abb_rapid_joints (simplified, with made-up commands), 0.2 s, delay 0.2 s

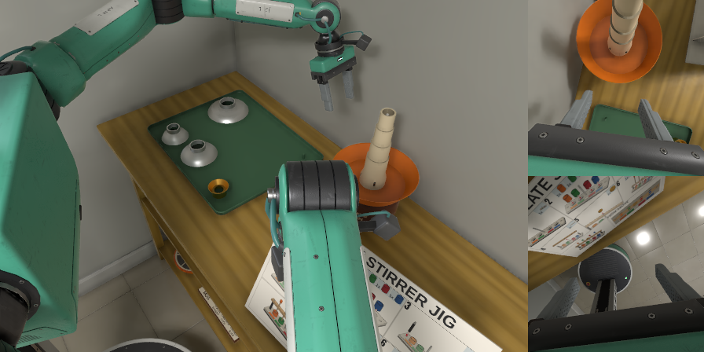R joints 98 51 -84 124 -79 98 -106, 460 -199 354, 0 0 -100, 0 -100 0, 110. L joints 101 43 -106 71 -68 69 -43, 749 311 289, 16 -28 -95, -91 -41 -3, 67. Torso joints 760. Camera 332 -462 878, 19 68 -71, 96 -29 -2
T_ROB_R: MoveAbsJ [98.2,50.5,-83.5,123.7,-78.5,97.6,-105.7], v10, fine, tool0;
T_ROB_R: g_MoveTo 110.0;
T_ROB_L: MoveAbsJ [100.9,43.3,-106.4,70.5,-68.0,69.0,-43.1], v10, fine, tool0;
T_ROB_L: g_MoveTo 66.7;
Set_torso [759.7];

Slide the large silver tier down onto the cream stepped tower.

T_ROB_R: MoveAbsJ [98.2,50.5,-83.5,123.7,-78.6,97.7,-105.8], v10, fine, tool0;
T_ROB_L: MoveAbsJ [97.5,56.0,-105.7,76.9,-68.9,65.1,-48.0], v300, fine, tool0;
T_ROB_L: g_MoveTo 72.5;
